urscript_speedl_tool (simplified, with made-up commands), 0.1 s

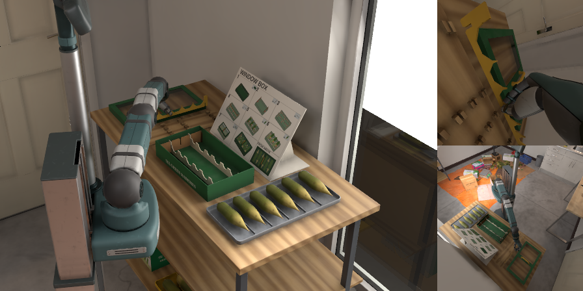R -211 1271 2268, 46 85 24, -54 6 84, 0, tips 16 40 124, 21 54 124, 4 53 124. Base. Camera 2199, 0 54 84, 100 0 0

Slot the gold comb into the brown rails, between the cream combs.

speedl(in_tool([0.000, 0.000, 0.000, 0.00, 0.00, 0.00]), a=5)
rq_move(255)
set_thumb([0.000, 0.000, 0.000])
set_index([0.000, 0.000, 0.000])
set_middle([0.000, 0.000, 0.000])
set_base([0.000, 0.000, 0.00])
